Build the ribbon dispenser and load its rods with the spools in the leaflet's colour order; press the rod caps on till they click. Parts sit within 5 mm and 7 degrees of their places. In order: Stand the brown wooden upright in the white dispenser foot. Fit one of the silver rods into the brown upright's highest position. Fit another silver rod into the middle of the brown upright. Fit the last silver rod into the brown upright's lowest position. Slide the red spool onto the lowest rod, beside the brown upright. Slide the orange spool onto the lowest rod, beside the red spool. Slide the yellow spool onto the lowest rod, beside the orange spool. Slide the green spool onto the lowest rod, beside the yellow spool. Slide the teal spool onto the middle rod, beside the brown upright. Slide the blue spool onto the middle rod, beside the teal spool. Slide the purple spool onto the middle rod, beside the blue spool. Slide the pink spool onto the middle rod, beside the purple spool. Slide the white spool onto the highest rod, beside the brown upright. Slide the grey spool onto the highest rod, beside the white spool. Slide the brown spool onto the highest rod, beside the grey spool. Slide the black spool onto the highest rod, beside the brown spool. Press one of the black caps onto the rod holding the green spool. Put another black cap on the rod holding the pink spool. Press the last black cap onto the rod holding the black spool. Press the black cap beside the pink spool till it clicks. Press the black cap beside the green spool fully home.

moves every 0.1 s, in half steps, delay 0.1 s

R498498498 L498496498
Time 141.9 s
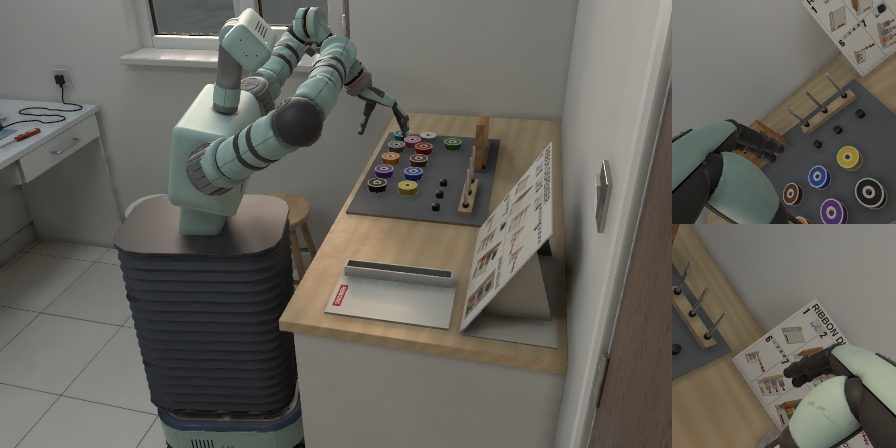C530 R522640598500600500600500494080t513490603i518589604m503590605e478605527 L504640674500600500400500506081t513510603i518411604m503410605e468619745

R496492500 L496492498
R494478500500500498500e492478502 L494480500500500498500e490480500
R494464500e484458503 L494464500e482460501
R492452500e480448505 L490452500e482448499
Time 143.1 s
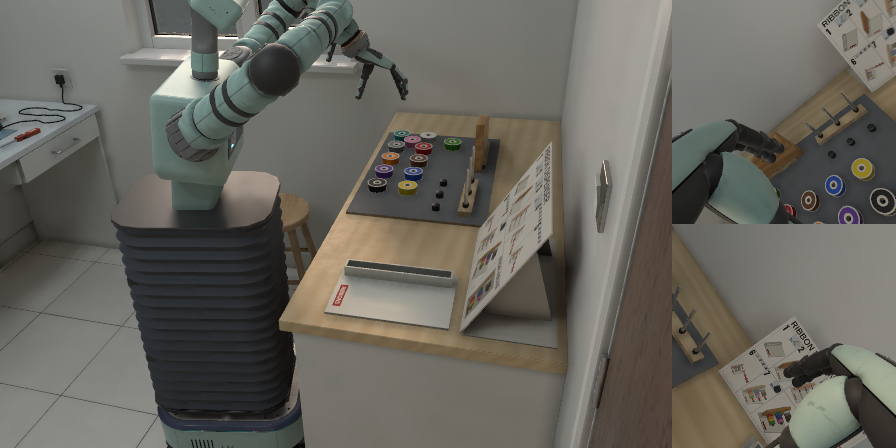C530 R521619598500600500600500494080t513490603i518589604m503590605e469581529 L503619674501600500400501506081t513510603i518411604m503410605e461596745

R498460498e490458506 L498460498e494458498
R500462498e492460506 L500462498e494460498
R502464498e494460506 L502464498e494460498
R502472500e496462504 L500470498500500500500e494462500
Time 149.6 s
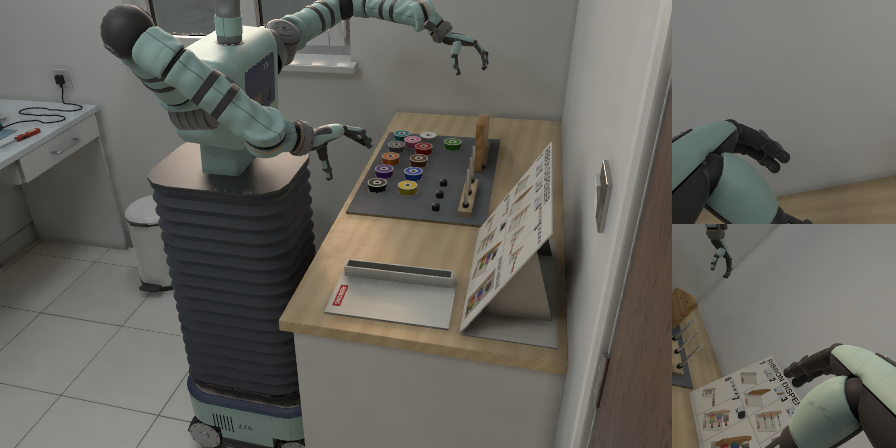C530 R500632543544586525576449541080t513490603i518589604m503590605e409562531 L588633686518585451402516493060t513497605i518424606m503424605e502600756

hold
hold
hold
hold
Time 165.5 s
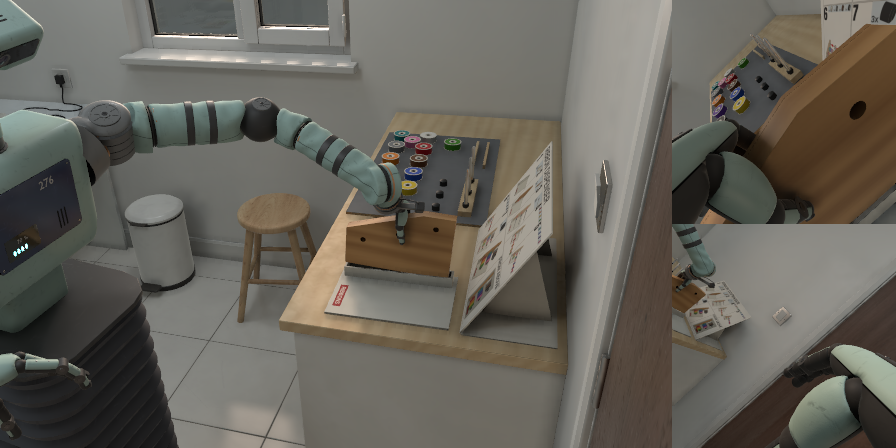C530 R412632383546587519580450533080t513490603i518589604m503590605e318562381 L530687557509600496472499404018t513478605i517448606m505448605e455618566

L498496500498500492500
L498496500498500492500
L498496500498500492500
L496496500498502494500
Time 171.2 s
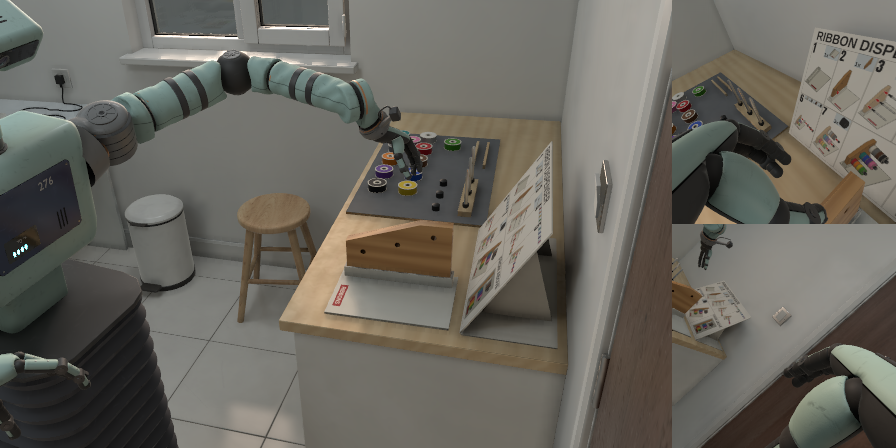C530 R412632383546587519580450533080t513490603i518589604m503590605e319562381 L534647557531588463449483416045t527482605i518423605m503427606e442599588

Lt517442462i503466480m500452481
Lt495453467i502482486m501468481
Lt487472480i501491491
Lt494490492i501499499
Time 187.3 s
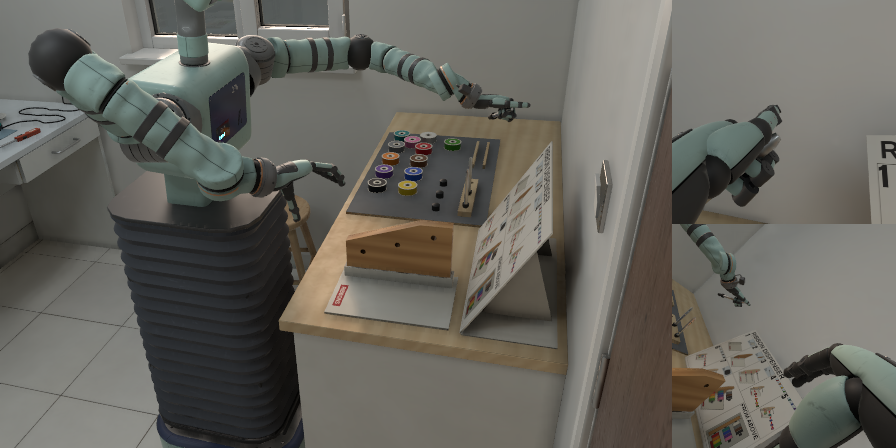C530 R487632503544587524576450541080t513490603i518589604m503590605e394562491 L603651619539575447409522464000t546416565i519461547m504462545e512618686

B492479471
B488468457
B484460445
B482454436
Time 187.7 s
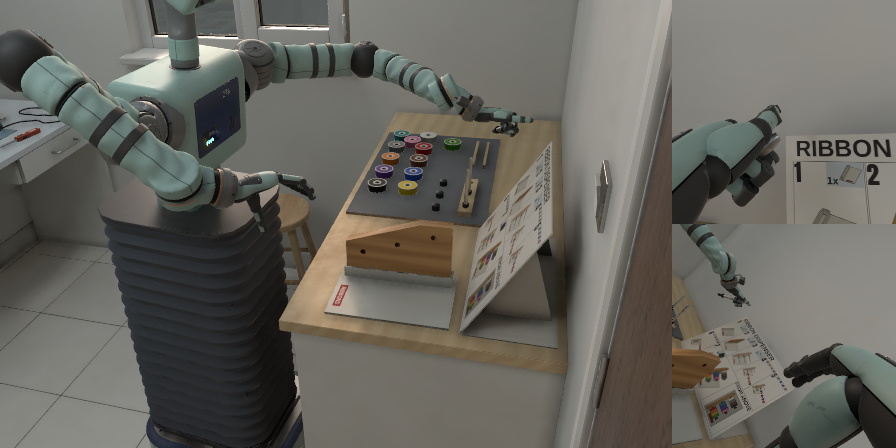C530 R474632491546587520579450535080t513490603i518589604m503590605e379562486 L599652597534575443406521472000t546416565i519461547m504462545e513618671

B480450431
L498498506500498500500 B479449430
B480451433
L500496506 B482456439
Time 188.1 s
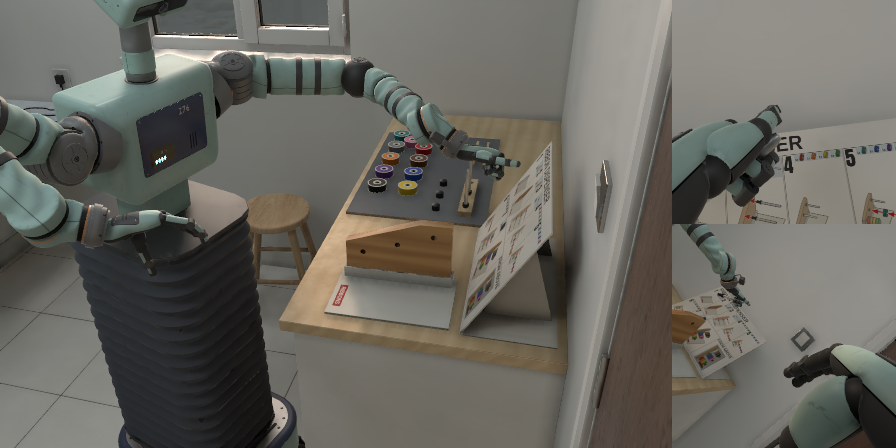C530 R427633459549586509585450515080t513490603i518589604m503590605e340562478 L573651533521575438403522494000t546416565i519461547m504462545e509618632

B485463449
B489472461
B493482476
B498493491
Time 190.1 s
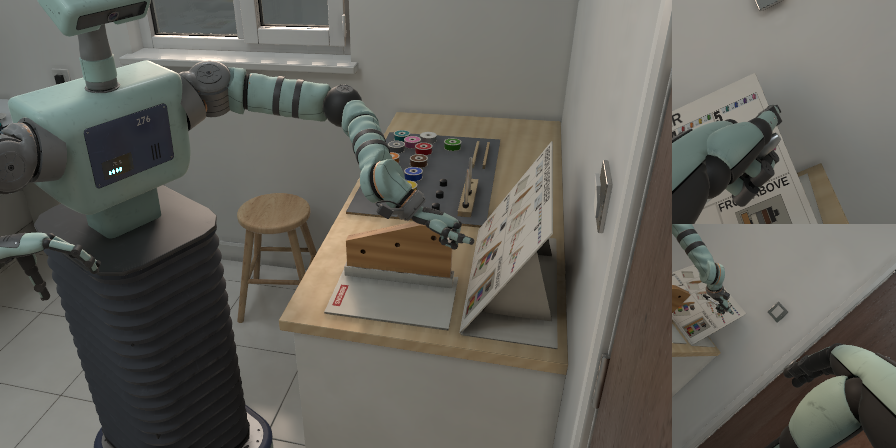C530 R395632446550587502586450503080t513490603i518589604m503590605e307562477 L548673508519590461403524507000t546416565i519461547m504462545e499624598

L489578534534492495500
L489578534534492495500
L489578536534490495500
L491566530528492495500
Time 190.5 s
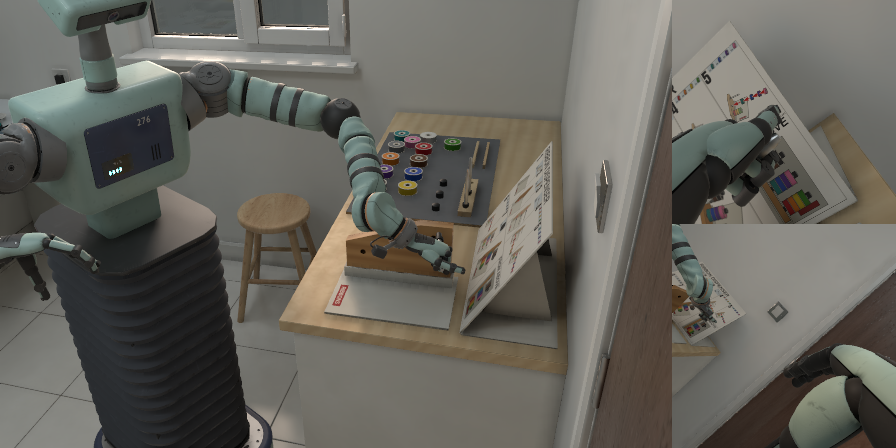C530 R395632446550587502586450503080t513490603i518589604m503590605e307562477 L547689515524596484404526508000t546416565i519461547m504462545e497630593

L491552524522494497500
L496526514512496498500
hold
L498498502
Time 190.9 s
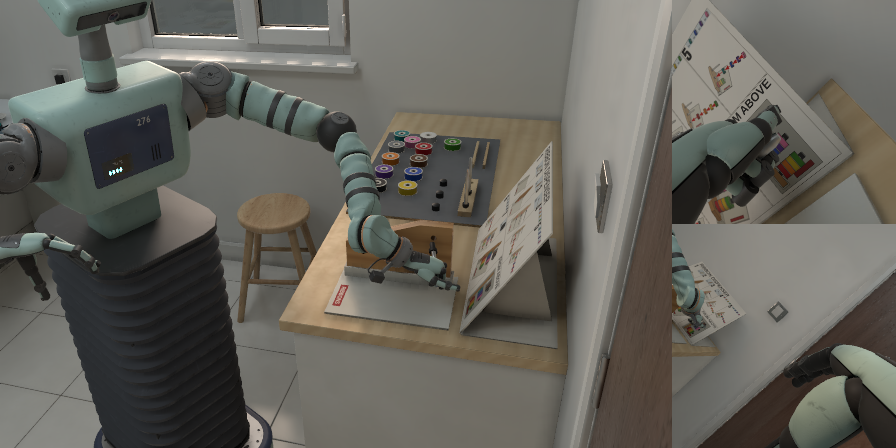C530 R395632446550587502587450503080t513490603i518589604m503590605e307562477 L545701520527596501404527508000t546416565i519461547m504462545e495636589

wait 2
L500496502
L502496510502500500500
L505494526502502500500
L507494530e507488522
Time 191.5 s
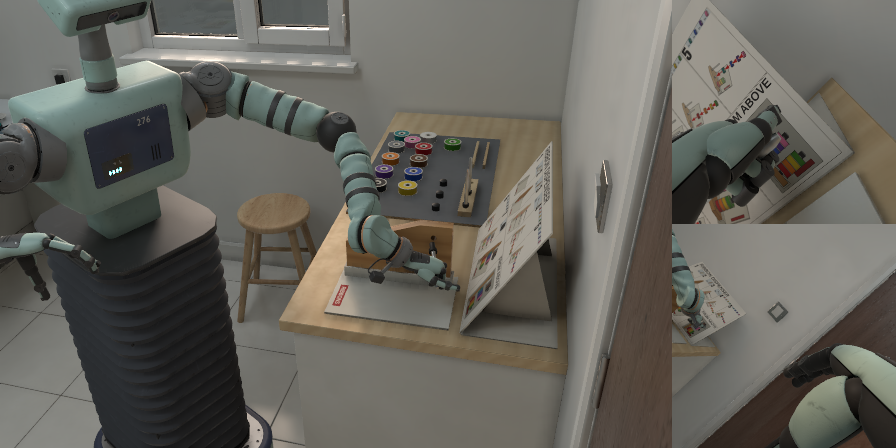C530 R395632446550587502586450503080t513490603i518589604m503590605e307562477 L546701521527596502404527508000t546416565i519461547m504462545e495636589

L507496522
L508498512
L508502504
L506504502
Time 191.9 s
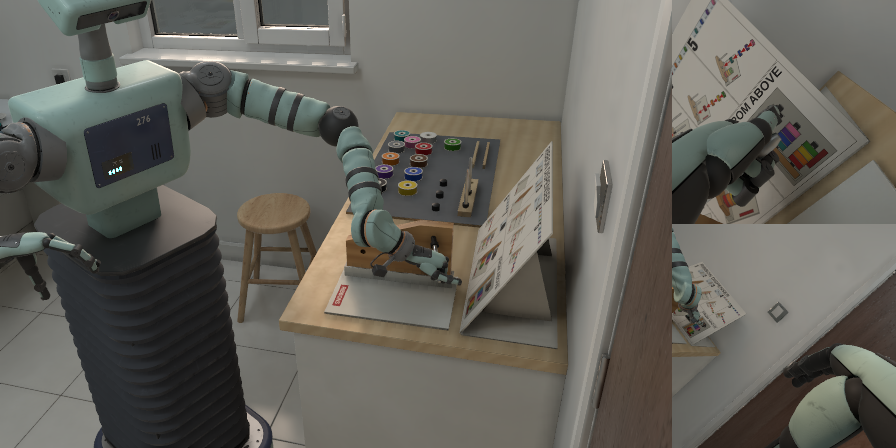C530 R395632447550587502586450503080t513490603i518589604m503590605e307562477 L547701525527596502404527509000t546416565i519461547m504462545e496634593

L500504502498502500500
L496500502496504500500
L494494504496506500500t499500500m501498499
L494492504494506502500i500499499m501499499
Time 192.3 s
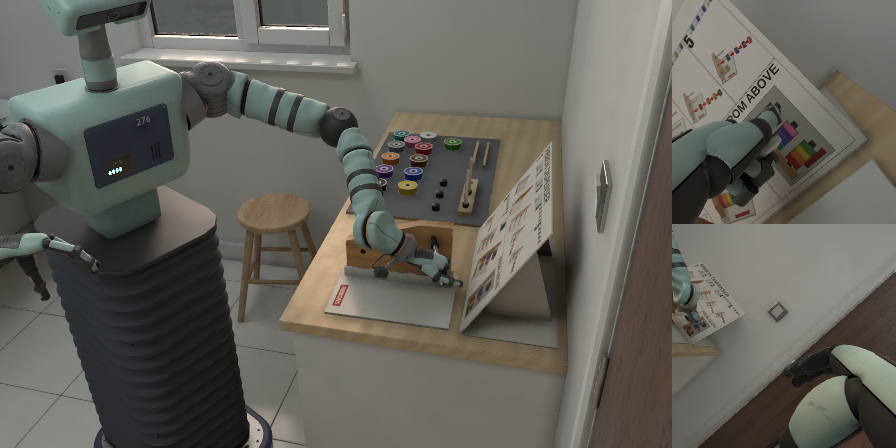C530 R395632446550587502586450503080t513490603i518589604m503590605e307562477 L548702525527596501404527510000t546416565i519461547m504462545e496635593

L494492502494506502500m500499499
L494492500494506502500
L494492502494506502500
L494492502494506502500
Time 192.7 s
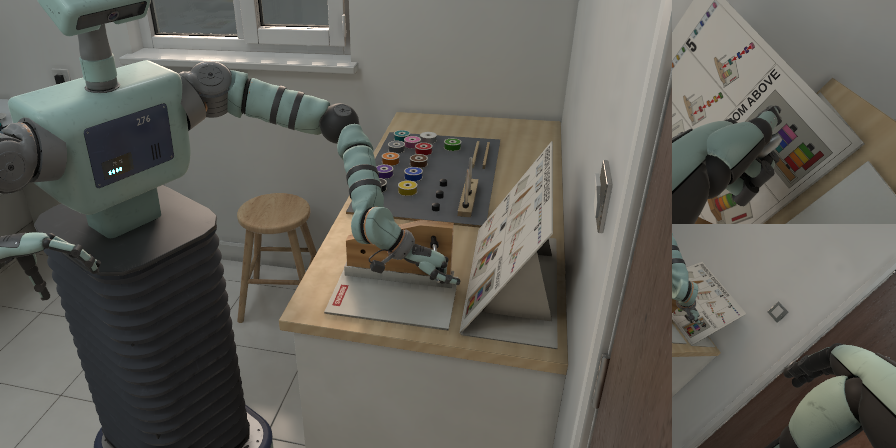C530 R395632446550587502586450503080t513490603i518589604m503590605e307562477 L547701525526596496404526513000t545416565i519461547m504463545e497634596

L494492502496504502500
L494492502496504502500
L494492502494506502500
L494492502494506502500
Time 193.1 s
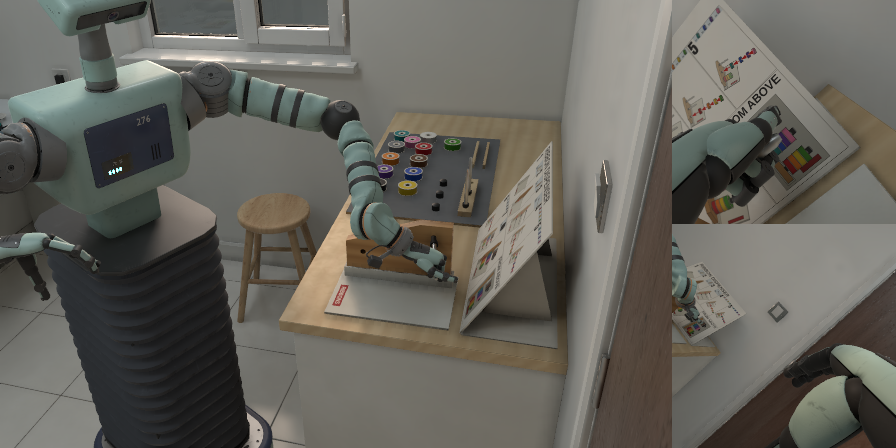C530 R395632446550587502586450503080t513490603i518589604m503590605e307562477 L546700525525597492405526515000t545416565i519461547m504463545e497633599

L494490502494506502500
L494490502494506502500
L492492502494506502500
L494492504494506502500
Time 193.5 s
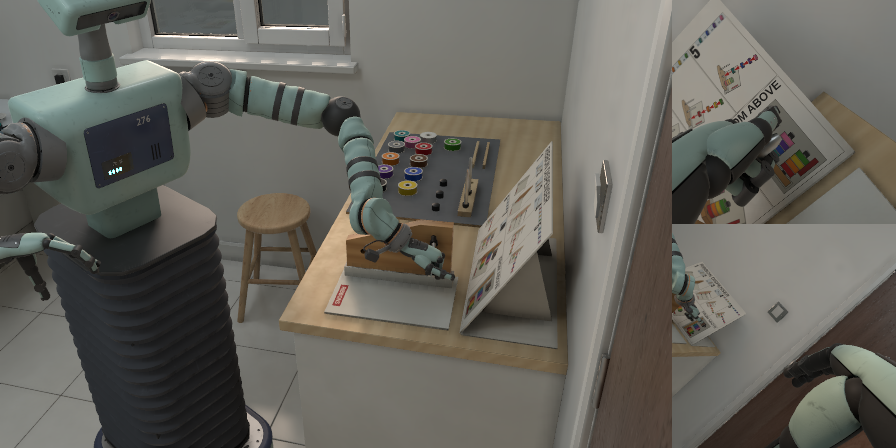C530 R395632446550587502586450503080t513490603i518589604m503590605e307562477 L544699524523596486405525519000t545416565i519461547m504463545e498632602

L494490504494506502500
L494490506494504502500
L492492506494504502500
L494492506494506502500
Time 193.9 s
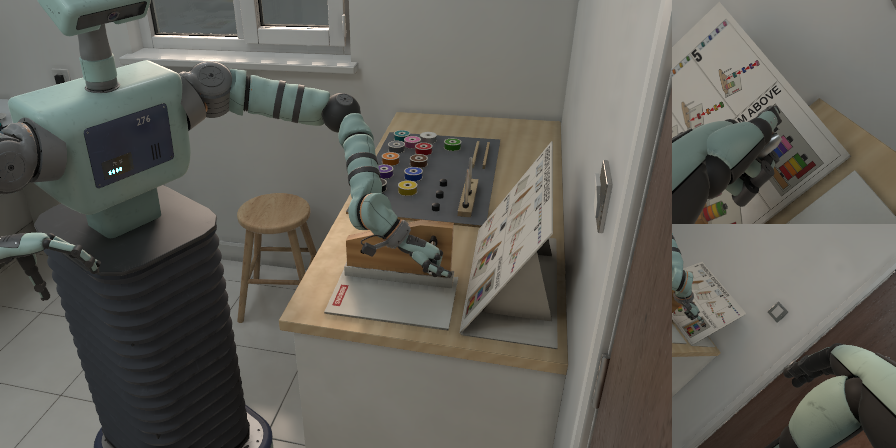C530 R395632446550587502586450503080t513490603i518589604m503590605e307562477 L543698525521596481406525521000t545416565i519461547m504463545e498631605

L494490506494506502500
L496490510496504502500
L499492520
L501494520
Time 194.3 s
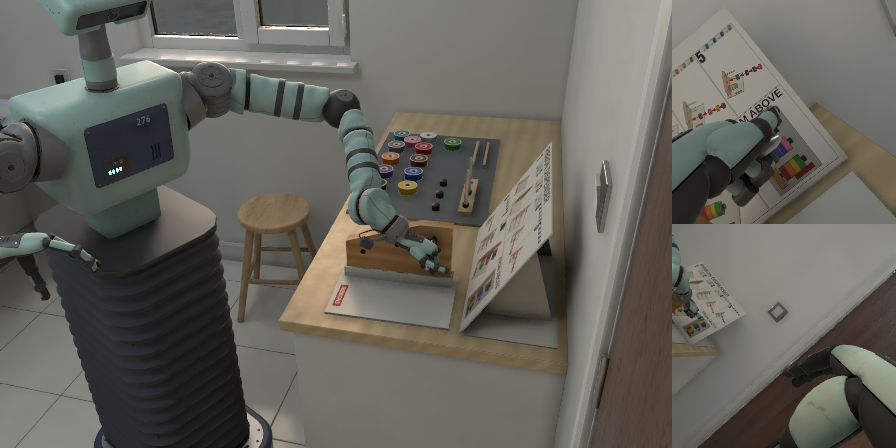C530 R395632446550587502586450503080t513490603i518589604m503590605e307562477 L542696526519595477406525524000t545416565i519461547m504463545e498629609

hold
L500498504
hold
hold
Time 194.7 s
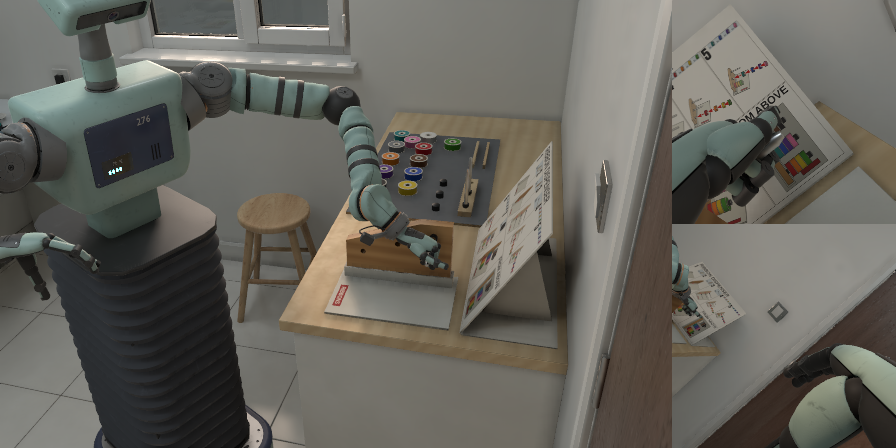C530 R395632446550587502586450503080t513490603i518589604m503590605e307562477 L542696528519595476406525524000t545416565i519461547m504463545e498629611

Lt501501500i500500501m500500502
Lt504502501i500499518m500500520
Lt505502501i500483536m500485540
Lt506502501i500475536m500469542
Lt505502501m500468529
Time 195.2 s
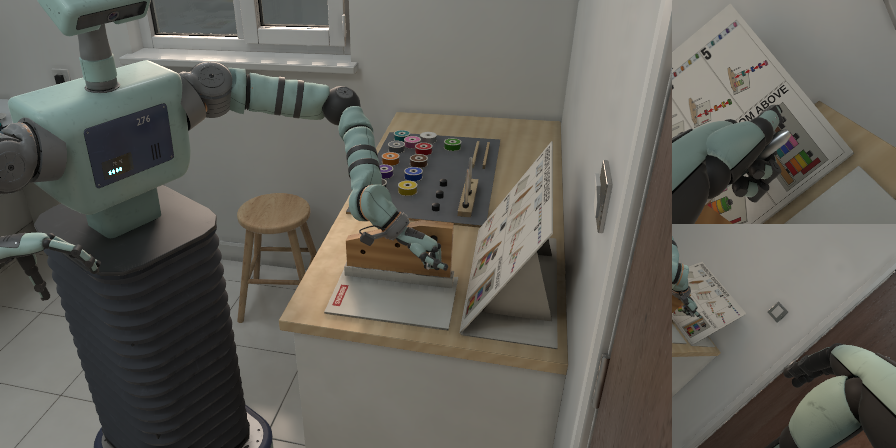C530 R395632446550587502586450503080t513490603i518589604m503590605e307562477 L542696528519595477406524524000t548417566i519461565m504464564e498629611

Lt504502501i501486508m500478512
Li501491503m500490504
hold
hold
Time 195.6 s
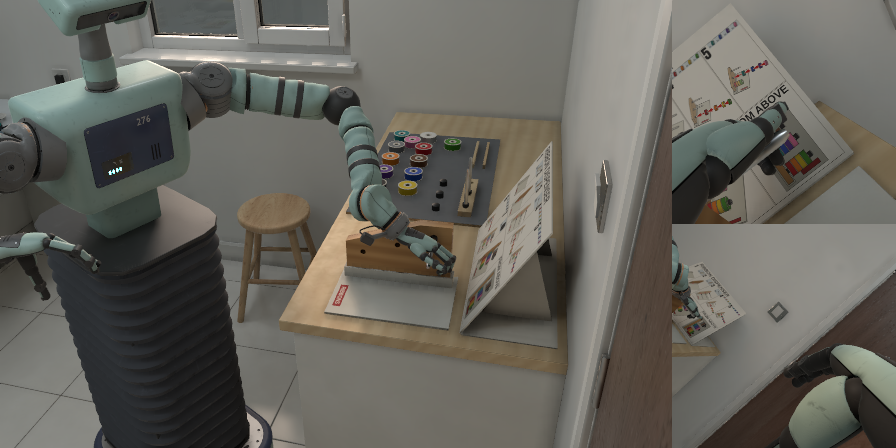C530 R395632446550587502586450503080t513490603i518589604m503590605e307562477 L542696528519595476406524524000t553419567i519437588m504432593e498629611

Lt501500500i500498500m500499500
L498484504e502488502
L496462508e504472510
L496444512e503466520
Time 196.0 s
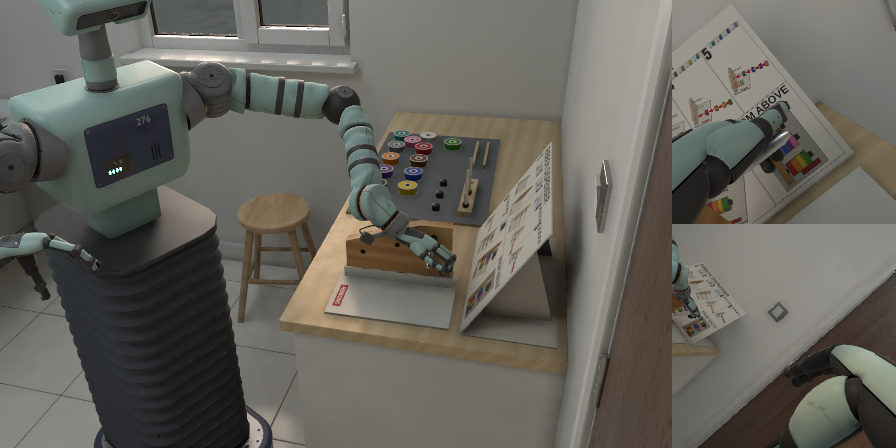C530 R395632446550587502586450503080t513490603i518589604m503590605e307562477 L542695529519595476406524524000t554420567i520433588m504430594e498628611

L496438514e503462522
L502434514496500502500e501460524
L514432512490500504500e499462524
L530428513482500505500
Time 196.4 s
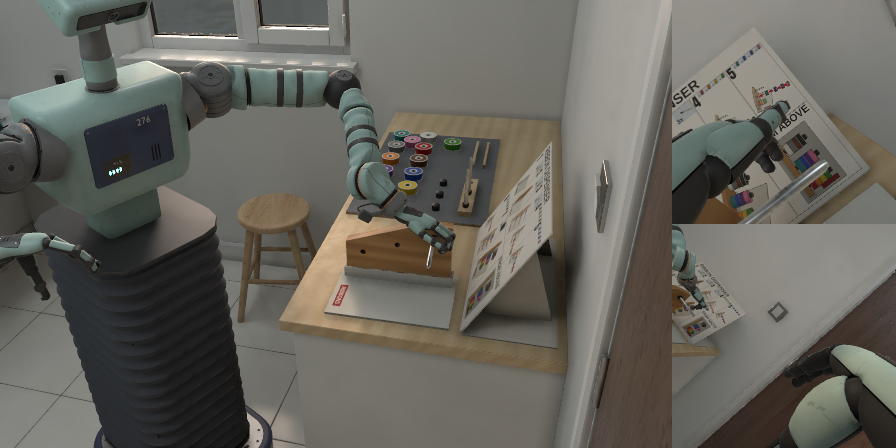C530 R395632446550587502586450503080t513490603i518589604m503590605e307562477 L542682531519595475406525524000t554419567i520432588m504430594e499619616

L542428513474500509500
L550424514470500511500
L552424514468500511500
L550424514468500509500
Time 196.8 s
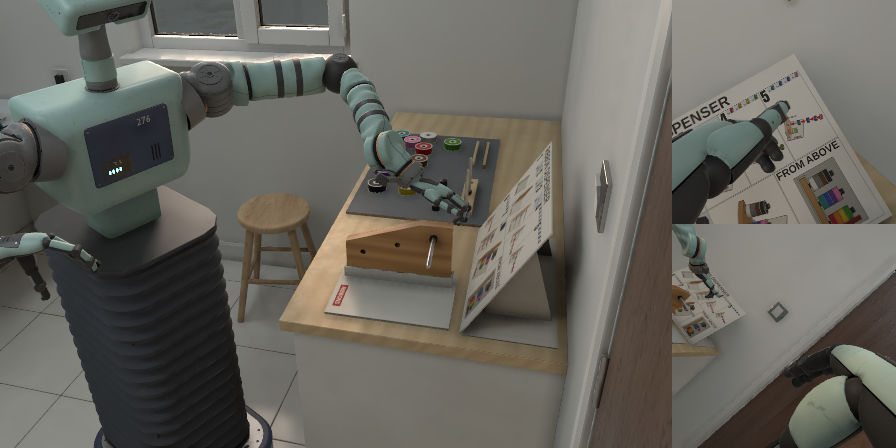C530 R395632446550587502586450503080t513490603i518589604m503590605e307562477 L550667533513590459405523519000t554419567i520432588m504430594e497612623

L550426514470498509500
L546432512472498509500
L536444509476500507500
L524462507484500503500
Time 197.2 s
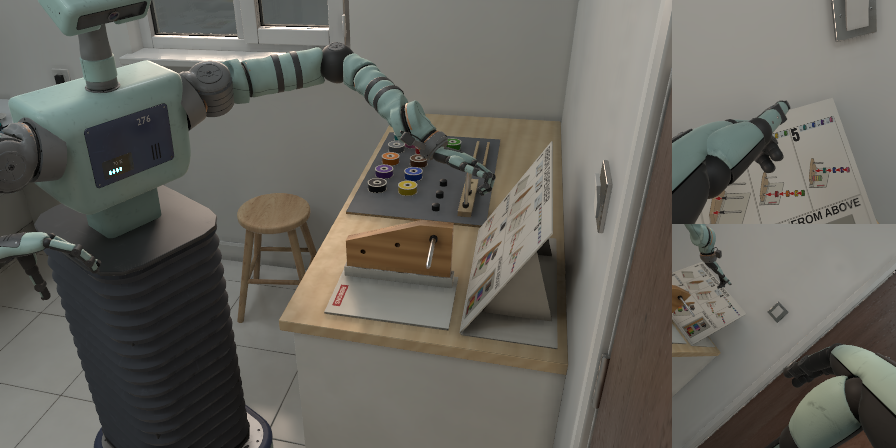C530 R395632447550587502586450503080t513490603i518589604m503590605e307562477 L561651535507579439403519514000t554419567i520432588m504430594e496607627

L510482504
L500494502
hold
hold
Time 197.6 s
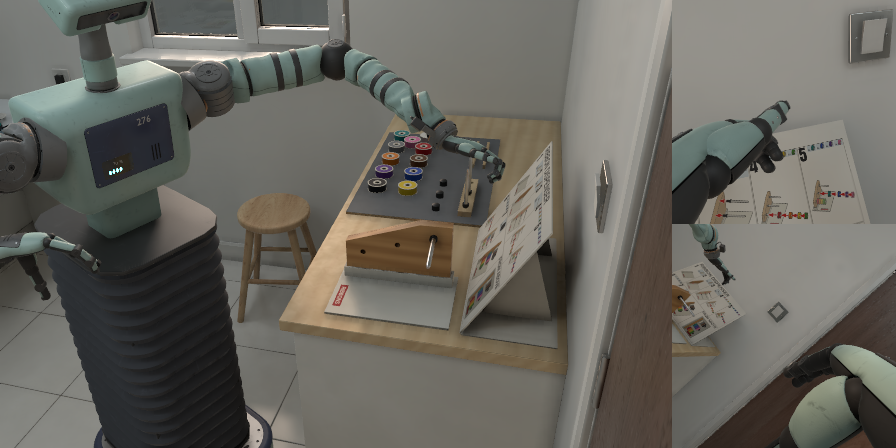C530 R395632446550587502587450503080t513490603i518589604m503590605e307562477 L565646536505575434403518513000t554419567i520432588m504430594e496606627

hold
hold
L496496500
hold
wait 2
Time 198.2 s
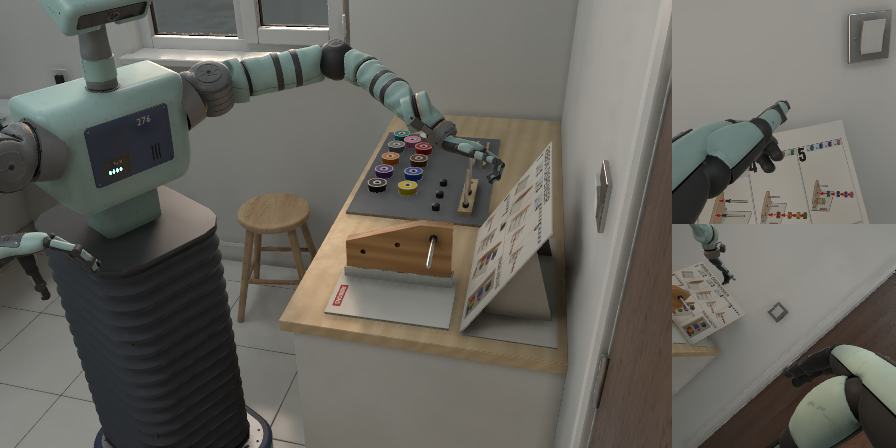C530 R395632446550587502587450503080t513490603i518589604m503590605e307562477 L564646535505575434403518513000t554419567i520432588m504430594e496606627

B500502503
B502508512
B505518525
B506527537
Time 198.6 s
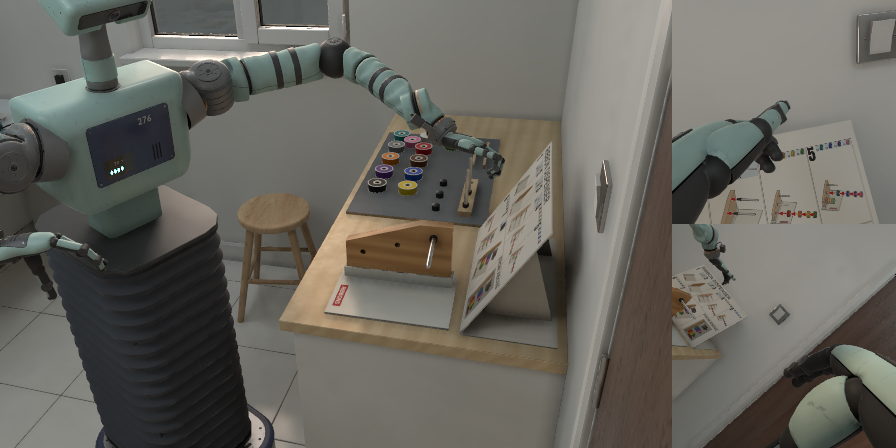C530 R399633448550586503586449505080t513490603i518589604m503590605e310562477 L566645541508575434402519510000t554419567i520432588m504430594e496606630

B507535548
B509542558
B510548565
B510552571
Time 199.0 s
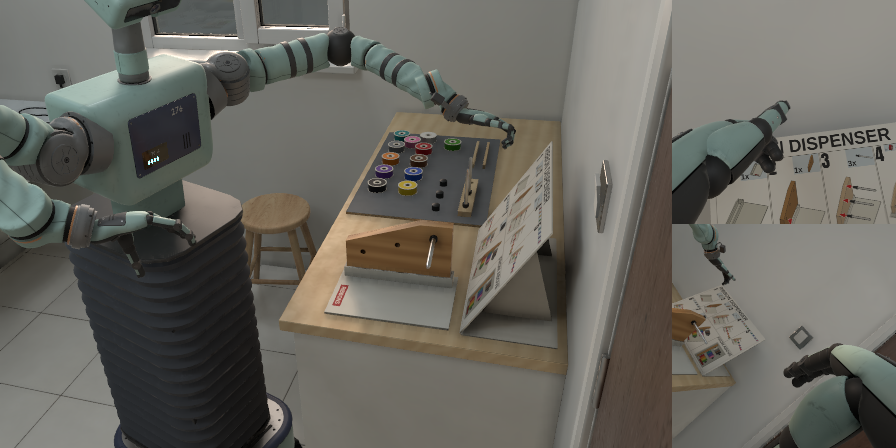C530 R433632464549587511585450519080t513490603i518589604m503590605e336562478 L583646583518575436402518495000t554419567i520432588m504430594e499606655

B510553574
L494496502 B510553574
B510552571
B509549567
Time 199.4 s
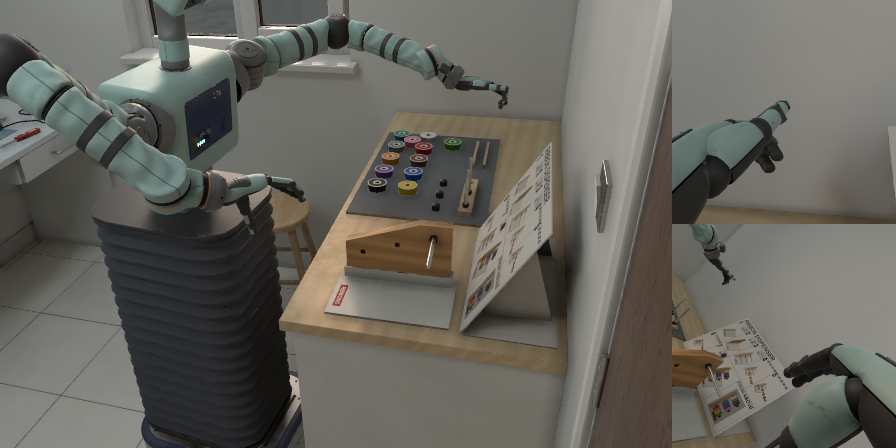C530 R474632495545587522578450537080t513490603i518589604m503590605e375562486 L593646644531575441406518473000t554419567i520432588m504430594e495606696

B508543560
B508537551
B506529540
B504520528
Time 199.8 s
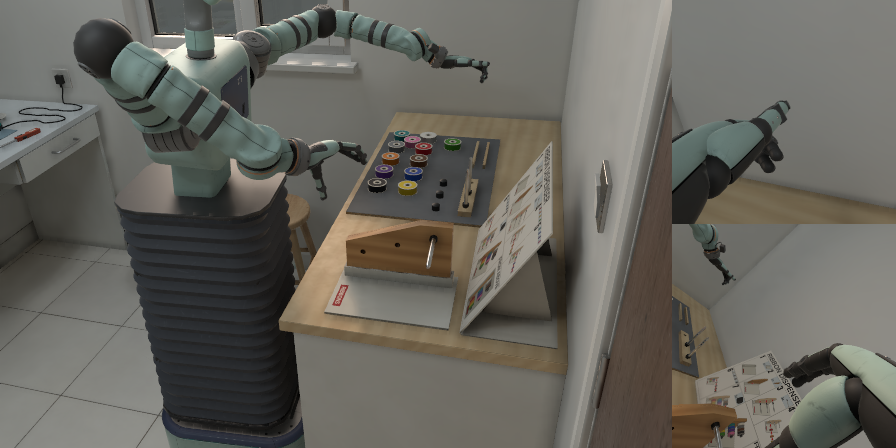C530 R500632526541587529571450550080t513490603i518589604m503590605e406562500 L592646693541574447412518457000t554419567i520432588m504430594e485606728

B503510515
hold
hold
hold
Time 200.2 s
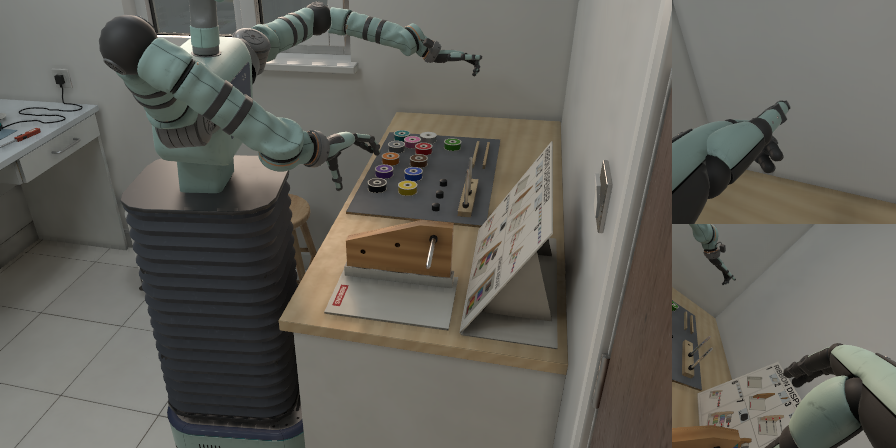C530 R505632532540587531569450553080t513490603i518589604m503590605e415562505 L590646703543575449413518453000t554419567i520432588m504430594e481606737

hold
hold
hold
hold
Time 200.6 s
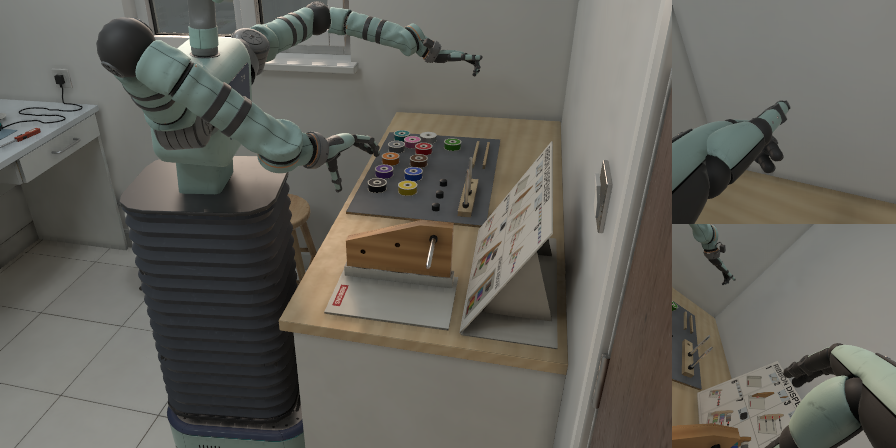C530 R505632532540587531569450553080t513490603i518589604m503590605e415562505 L590646702543575449413518453000t554419567i520432588m504430594e481606737

hold
hold
L498496494498502500500
L503500476490506498500
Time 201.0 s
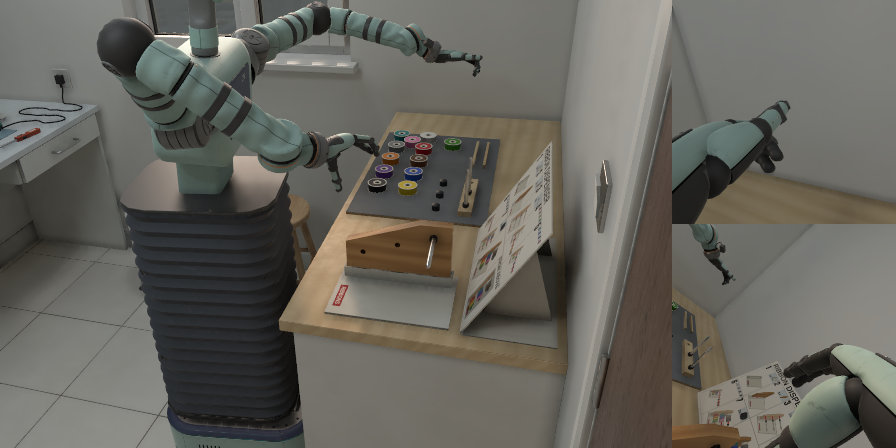C530 R505632531540587531569450553080t513490603i518589604m503590605e415562505 L590646702543575449413518454000t554419567i520432588m504430594e481606737

L514502444474514495500
L525500417456520489500e531534475
L537488407443516478500e539554463
Re502502500 L549476422433502468500e543564457
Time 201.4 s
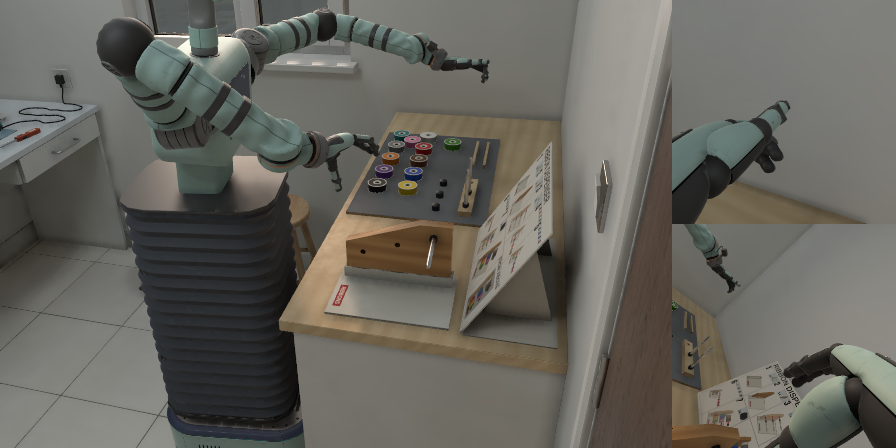C530 R505632532540587531569450553080t513490603i518589604m503590605e415562505 L594646687540557428409513460000t554419567i520432588m504430594e486610733

L560476456431482464500e542570449
L562494500437458468500e538572445
L555524540447440480500e530570445
L540550557458436493500e522562449
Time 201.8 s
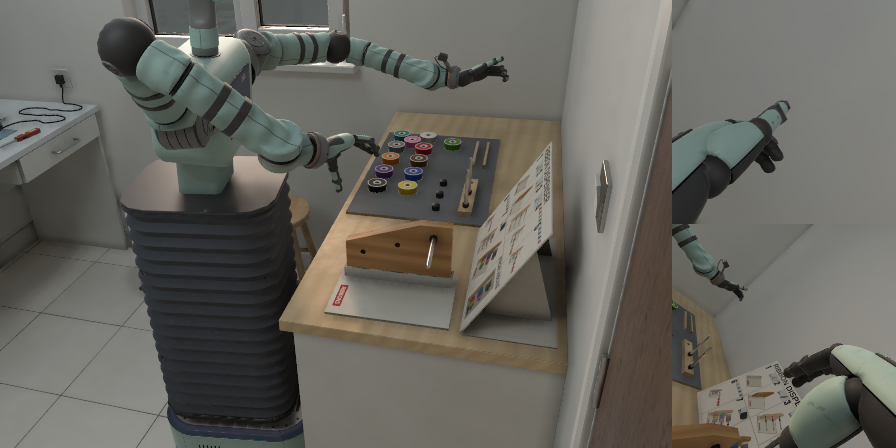C530 R505632531540587531569450553080t513490603i518589604m503590605e415562505 L607642679558513420419512443000t554419567i520432588m504430594e495624723

L522560555470442503500e516548454
L509550538482460507500e511532468
L501524518492480504500e507516480
L498506506498492502500e502508492
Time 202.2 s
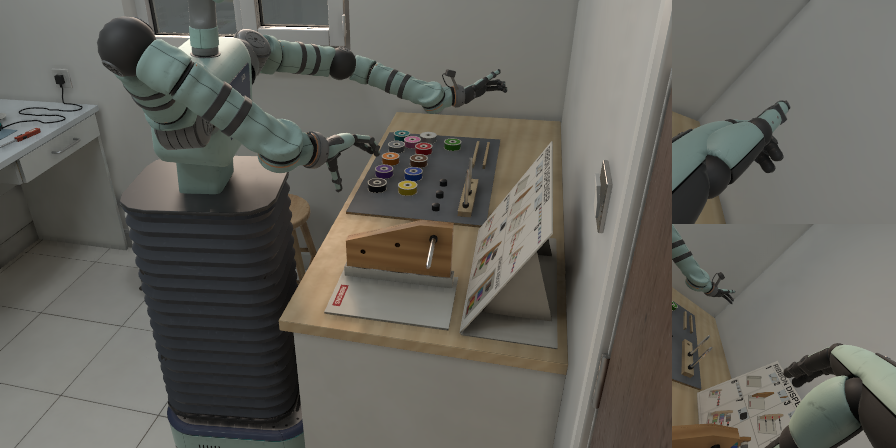C530 R505632531540587531569450553080t513490603i518589604m503590605e415562505 L614652691585496447447496415000t554419567i520432588m504430594e498634715

hold
hold
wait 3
L498496502
hold
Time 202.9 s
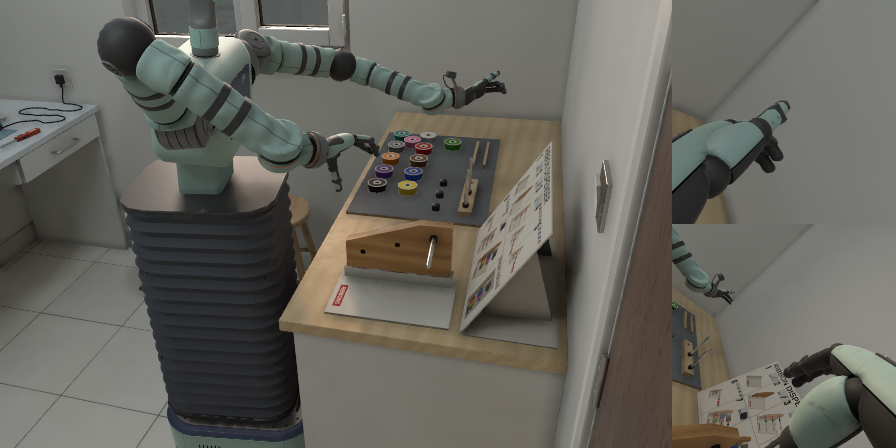C530 R505632531540587531569450553080t513490603i518589604m503590605e415562505 L614654692587497450450494414000t554419567i520432588m504430594e498635715

hold
L494498498
L483512483
L467528467
L456540452
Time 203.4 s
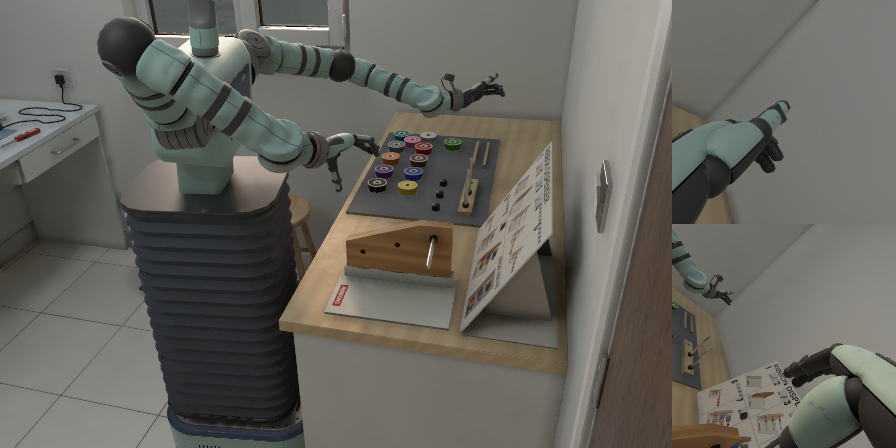C530 R505632531540587531569450553080t513490603i518589604m503590605e415562505 L611656690587497450450494414000t554419567i520432588m504430594e497636715

L452546444
L450548440
L448550438e494530486
L448548440
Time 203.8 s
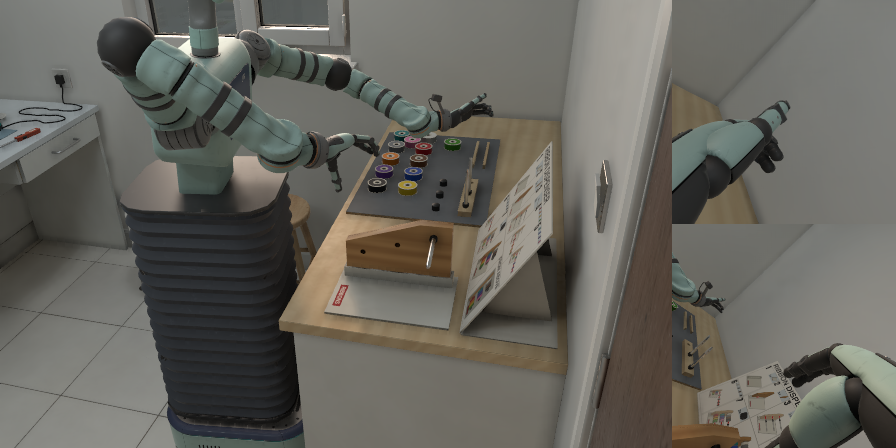C530 R505632531540587531569450553080t513490603i518589604m503590605e415562505 L601667677587497450450494413000t554419567i520432588m504430594e495642715

L448548440
L448550440
L448550442
L450550442
